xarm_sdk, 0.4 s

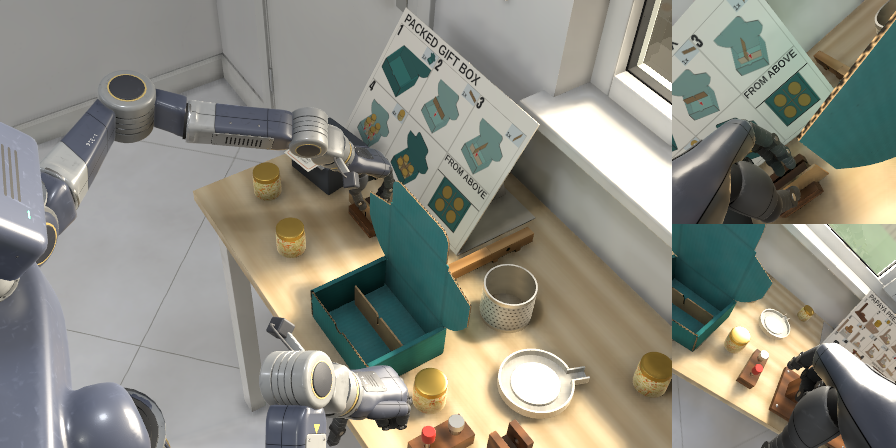R 412 -236 1013, 0 0 -100, 100 0 0, 72, tips 15 -12 123, 16 105 124, 6 44 74, -10 40 67, -22 39 60. L 694 220 887, 1 0 -100, -100 6 -1, 18, tips 15 -30 125, 24 -64 126, 6 -64 126, -9 -40 66, -21 -39 59. Base. Camera 60 -774 2104, 33 59 -74, 86 -50 -1
right.set_servo_cartesian([411.6, -236.1, 1013.2, -179.9, -0.1, 90.0])
right.set_gripper_position(637)
right.move_thumb(15.1, -12.3, 123.0)
right.move_index(15.6, 105.4, 123.8)
right.move_middle(5.9, 43.9, 73.9)
right.move_ring(-10.2, 39.8, 66.5)
right.move_little(-21.6, 38.9, 60.1)
left.set_servo_cartesian([694.1, 220.2, 887.0, -179.7, 0.1, -93.2])
left.set_gripper_position(162)
left.move_thumb(14.6, -30.2, 124.5)
left.move_index(23.9, -63.5, 125.7)
left.move_middle(5.9, -63.6, 125.7)
left.move_ring(-9.4, -40.1, 65.6)
left.move_little(-21.3, -38.9, 59.5)
base.move(0.0, 0.0, 0.0)

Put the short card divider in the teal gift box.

right.set_servo_cartesian([411.7, -236.2, 1013.1, -179.9, -0.1, 90.0])
right.set_gripper_position(636)
right.move_thumb(14.9, -12.0, 123.1)
right.move_index(15.8, 105.6, 124.2)
right.move_middle(6.0, 43.9, 73.8)
right.move_ring(-10.4, 39.9, 67.0)
right.move_little(-21.4, 38.9, 60.0)
left.set_servo_cartesian([705.2, 220.2, 843.6, -180.0, 0.0, -89.7])
left.set_gripper_position(161)
left.move_thumb(14.6, -30.6, 124.2)
left.move_ring(-9.5, -40.0, 65.6)
left.move_little(-21.1, -38.9, 59.2)
base.move(0.0, 0.1, 0.0)
